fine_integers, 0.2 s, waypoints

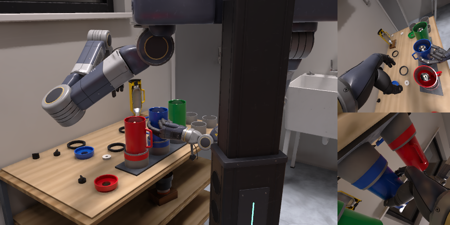R 462 152 154, 92 30 24, -31 95 1, 79, tips 15 -1 125, 23 94 126, 6 93 125, -10 43 55, -22 42 51. L 403 326 324, 0 0 -100, -97 26 0, 68, tips 15 -5 124, 24 -88 125, 7 -88 125, -10 -40 66, -21 -39 59. Base. Camera -784 312 615, 94 -15 -31, -16 -99 -1
46156,15219,15402,-2052,13171,2765,7929,1544,-60,12494,2292,9424,12560,636,9314,12546,-997,4274,5550,-2202,4235,5086,40257,32645,32378,19109,-24862,23,6805,1484,-539,12423,2380,-8843,12510,651,-8845,12524,-1004,-4040,6570,-2106,-3882,5949,0,0,0

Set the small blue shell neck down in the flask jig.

46205,15192,15336,-2073,13185,2736,8631,1505,-518,12479,2289,9829,12549,609,9669,12562,-1008,4297,5520,-2166,4235,5086,42153,34943,24490,17976,-25314,814,4779,1543,-2242,12325,2327,-7706,12511,649,-7817,12477,-1006,-4042,6468,-2075,-3958,5874,21,-25,1
